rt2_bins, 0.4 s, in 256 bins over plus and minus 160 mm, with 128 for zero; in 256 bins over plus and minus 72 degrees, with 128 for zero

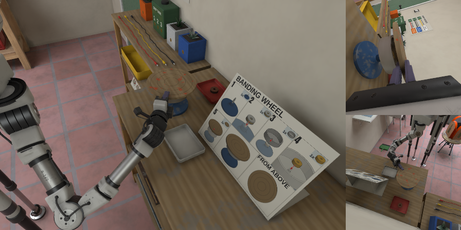R 740 141 145, 32 95 -1, 1 1 100, 10. Base. Camera 680 -591 766, 8 70 -71, 99 -12 0

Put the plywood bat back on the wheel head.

0 129 134 127 128 128 129 254 128 128 128
